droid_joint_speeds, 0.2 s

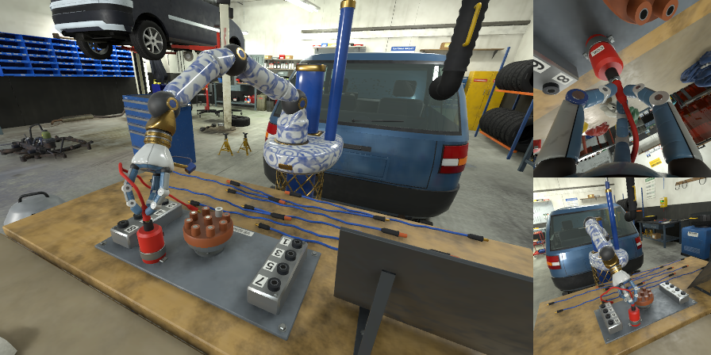R joints 29 59 30 65 -10 31 -45, 770 -102 143, 53 17 -83, 68 49 54, 12, tips 0 -17 147, 10 5 146, -12 8 147. Torso joints 585. Base. Camera 1089 337 432, -84 -37 -39, -42 91 3

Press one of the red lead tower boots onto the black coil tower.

[0.00, 0.00, 0.00, 0.00, 0.00, 0.00, 0.00, 1.00, 0.000, 0.000, 0.000, 0.000, 0.000, 0.000, 0.000, 0.000, 0.000, 0.000, 0.000, 0.000, 0.00]
